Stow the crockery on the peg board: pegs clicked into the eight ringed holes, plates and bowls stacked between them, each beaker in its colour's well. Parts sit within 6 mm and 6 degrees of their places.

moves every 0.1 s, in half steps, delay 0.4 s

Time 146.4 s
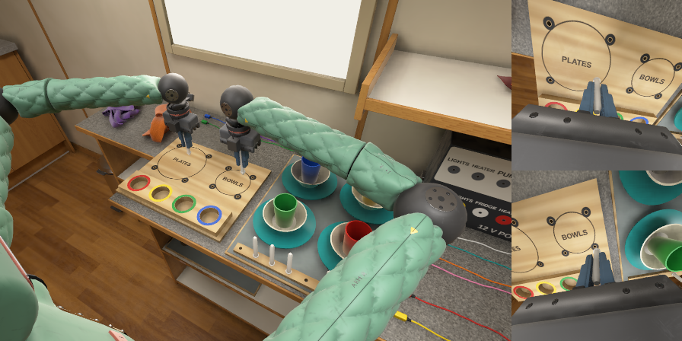C544 R482658425500600499588499453011e572612337 L432663457500600500588500452011e310606423

R470548555 L461532566
R484550531 L474536544
R496538511 L490534519
R501524502 L498522504
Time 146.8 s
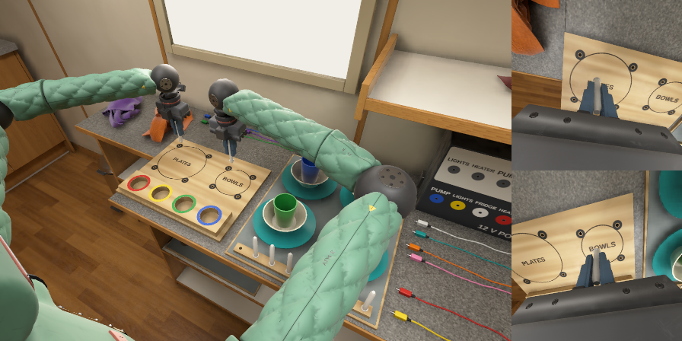C544 R473664441500600499588499453011e558615350 L422666474500600499588499452011e307609422

R503512497 L503514497
R500510497 L502510496
hold
L500500497
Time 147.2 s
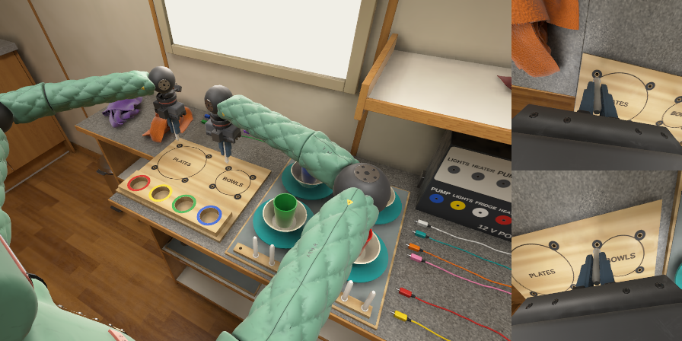C544 R470673448500600500588500453011e555620353 L417673483500600500588500452011e306612422

hold
hold
hold
hold
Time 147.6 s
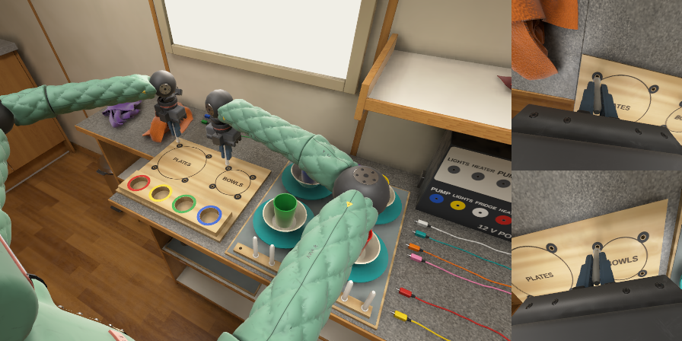C544 R470676448500600500588500453011e555621354 L417676483500600500588500452011e306613422

R502498496 L502496496
R505498496 L505494496
R505496496
hold
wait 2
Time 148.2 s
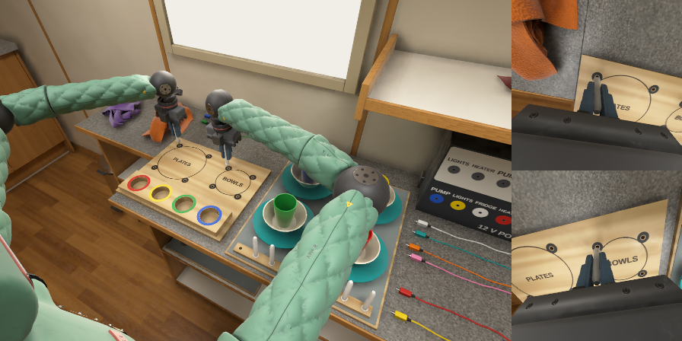C544 R470676448500600500588500453011e555621353 L418676483500600500588500452011e306613422

R500504497 L499504496
R500512497 L498512494
R500516497 L497514497
R500514497 L499512498
R500516497 L500516497
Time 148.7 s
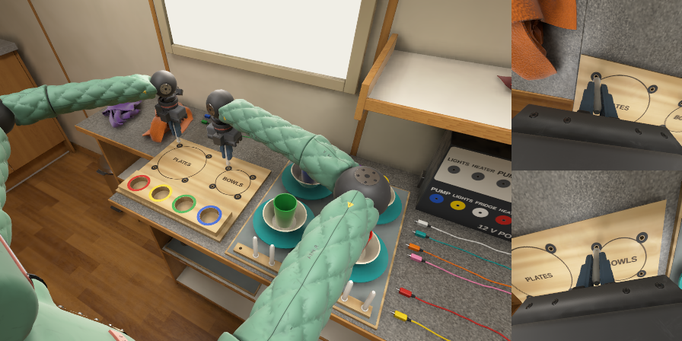C544 R470676448500600500588500453011e555621353 L418676482500600500588500452011e306613422

R500520497 L502520496
R500524497 L500522497
R500528497 L500526497
R500528497 L500524497
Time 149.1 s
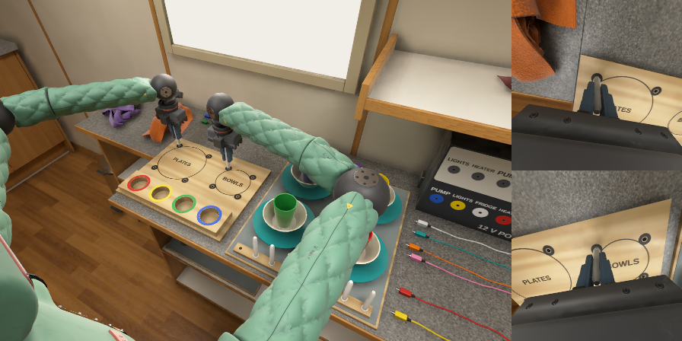C544 R470679448500600500588500453011e555623353 L418679482500600500588500452011e306614422

R500518497 L500518497
R500508497 L500506497
R500496497e494500505 L500496497e509508505
R500494497e494498505 L500494497e512496506
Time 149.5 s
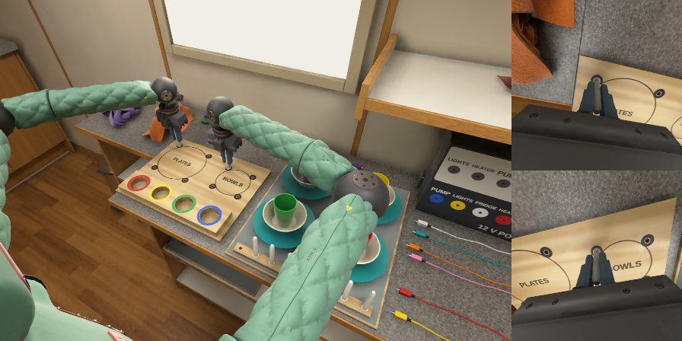C544 R470681448500600501588500453011e555624354 L418681482500600501588500452011e306615423

hold
hold
hold
hold
